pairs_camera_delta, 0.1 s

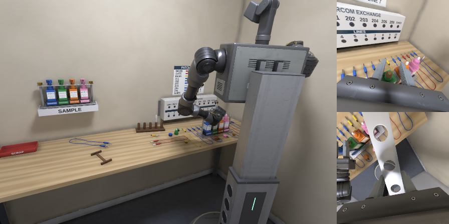R 625 -86 1344, -5 94 33, 100 2 9, 43. L 393 14 1509, 12 6 99, 99 10 -13, 38. Base. Camera 1477, 5 -94 -33

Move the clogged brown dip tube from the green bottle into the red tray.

R: position x=+0 y=+0 z=+0 grip=-10 | L: position x=+0 y=+6 z=+2 rotation rx=+0.1 ry=+0.1 rz=-0.1 | base forward=+0 left=+0 turn_left=+0.0
